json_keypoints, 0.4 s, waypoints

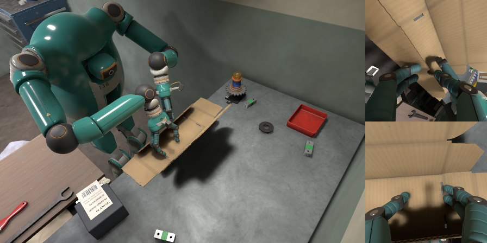R 516 -141 872, 37 -16 -92, -26 -96 6, 68, tips 0 -42 145, 12 42 147, -12 43 147. L 472 -45 917, 35 -43 -83, 54 -64 55, 28, tips 0 24 146, 12 -18 146, -12 -23 147. Base. Camera 896 -593 1614, -38 57 -72, 88 46 -10
{"right": {"points": [471.8, -122.2, 981.6, 527.3, -98.8, 869.0, 504.2, -183.1, 874.1], "thumb": [0.0, -42.1, 144.7], "index": [11.5, 42.4, 146.5], "middle": [-11.5, 42.7, 146.6]}, "left": {"points": [429.7, 6.1, 1016.7, 484.7, -60.2, 929.9, 459.0, -29.8, 903.5], "thumb": [0.0, 24.4, 145.6], "index": [11.5, -17.9, 145.9], "middle": [-11.5, -22.8, 146.6]}, "base": [0.0, 0.0, 0.000]}

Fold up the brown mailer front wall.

{"right": {"points": [471.0, -120.2, 962.4, 522.4, -98.9, 846.2, 498.9, -189.2, 857.2], "thumb": [0.0, -48.8, 146.9], "index": [11.5, 42.6, 146.5], "middle": [-11.5, 43.8, 146.6]}, "left": {"points": [410.0, 11.0, 1021.5, 467.8, -62.4, 940.3, 436.4, -23.6, 905.6], "thumb": [0.0, 28.6, 145.5], "index": [11.5, -30.7, 145.9], "middle": [-11.5, -27.5, 146.5]}}
